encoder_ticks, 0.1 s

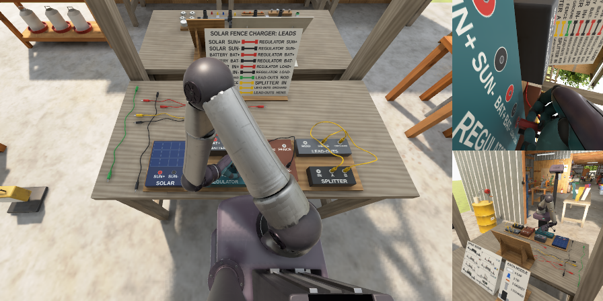R joints -39 57 22 123 -74 81 115, 299 89 916, -13 -82 -56, 99 -14 -2, 0, tips 14 37 105, 18 57 109, 7 44 65, -10 41 57, -22 41 52. Torso joints 776. Base. Head 0 62. Camera 6 155 1643, 47 0 -88, 0 -100 0
1603,2701,2297,3444,1205,2965,3358,0,14,37,105,18,57,109,7,44,65,-10,41,57,-22,41,52,776,0,0,2048,2047,2753

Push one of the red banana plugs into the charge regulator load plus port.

1605,2701,2297,3444,1204,2962,3358,10,18,29,107,17,65,107,7,45,72,-10,40,66,-21,40,57,776,0,0,2048,2048,2753
